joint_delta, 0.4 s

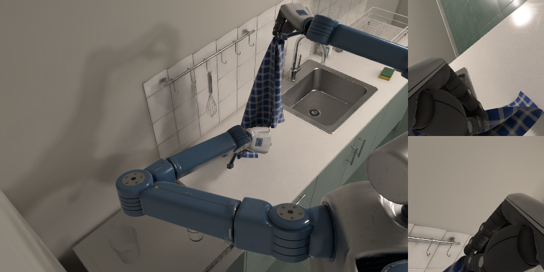R joints 100 11 -76 84 38 -68 70, 893 182 697, 51 25 -82, 82 13 55, 0, tips 20 53 178, 30 71 178, 6 69 177, -18 70 173, -39 73 155. L joints 69 70 -85 123 53 -38 -49, 711 292 269, 77 18 -61, 1 95 30, 0, tips 16 -58 176, 28 -69 178, 5 -73 179, -18 -70 173, -39 -73 155. Torso joints 622. Camera -367 419 1425, 70 5 -72, 1 -100 -6

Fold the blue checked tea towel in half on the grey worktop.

R468510468461446643441500t502521493i499493497m501497498r500500500l500501500 L584562513507678373331500t510462483i500521491m502514493r500499500l500500500
